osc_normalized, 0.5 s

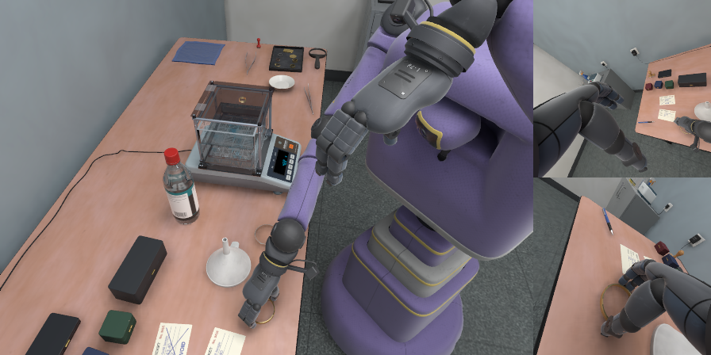R 630 -40 14, 0 0 -100, 98 20 0, 65, tips 17 0 106, 26 81 107, 7 81 107. L 552 60 538, 0 0 -100, -100 0 0, 83, tips 17 11 104, 26 -92 107, 7 -92 107. Camera 822 251 820, -39 -57 -72, -82 57 0

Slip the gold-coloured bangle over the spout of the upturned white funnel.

[0.000, 0.000, 0.000, 0.000, 0.000, 0.000, -0.12, 0.002, 0.033, 0.003, 0.000, -0.019, 0.000, 0.000, -0.007, 0.000, 0.000, 0.000, 0.000, 0.000, 0.000, 0.000, -1.00, 0.000, 0.000, 0.000, 0.000, 0.000, 0.000, 0.000, 0.000, 0.000]
